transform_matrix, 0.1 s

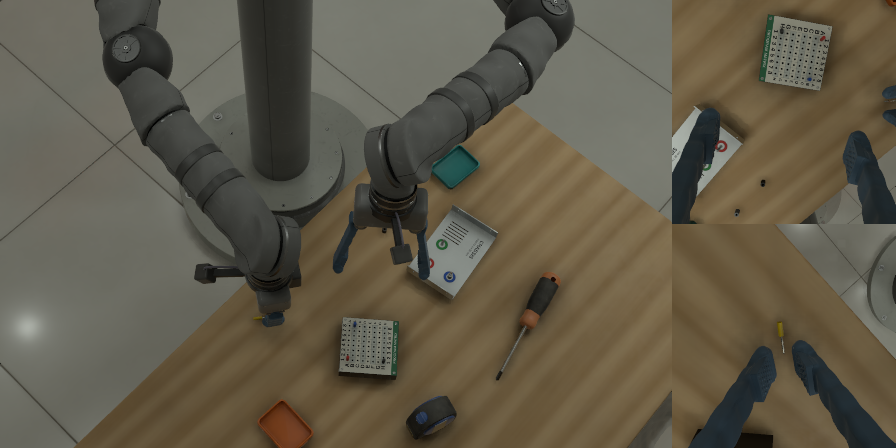R 681 -34 32, 0 0 -100, -99 -14 0, 16. L 662 134 148, 19 -3 -98, -14 -99 0, 112. Camera 1211 -19 1460, -43 6 -90, 7 100 3
right matrix: 0.137 -0.991 0.001 0.681 -0.991 -0.137 -0.004 -0.034 0.004 0.000 -1.000 0.032; gripper: 0.016
left matrix: 0.971 -0.138 0.193 0.662 -0.135 -0.990 -0.029 0.134 0.195 0.002 -0.981 0.148; gripper: 0.112

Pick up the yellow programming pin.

right matrix: 0.112 -0.994 0.001 0.681 -0.994 -0.112 -0.004 -0.034 0.004 0.000 -1.000 0.022; gripper: 0.000
left matrix: 0.971 -0.139 0.193 0.670 -0.136 -0.990 -0.029 0.132 0.195 0.002 -0.981 0.142
